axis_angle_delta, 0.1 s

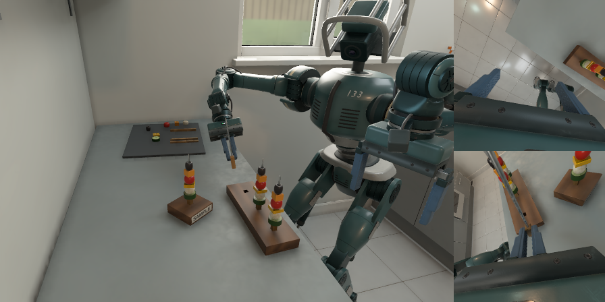R 475 -106 103, 24 72 -65, 87 -46 -18, 11. L 512 381 232, 0 0 -100, 0 -100 0, 110. Base. Camera 989 547 508, -55 -72 -42, -80 59 3

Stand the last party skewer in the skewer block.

right position: 0.0 3.1 -1.1; rotation: -0.16 -0.71 0.69 13.1; gripper: 0.0
left position: 0.0 0.0 0.0
base: 0.0 0.0 0.0
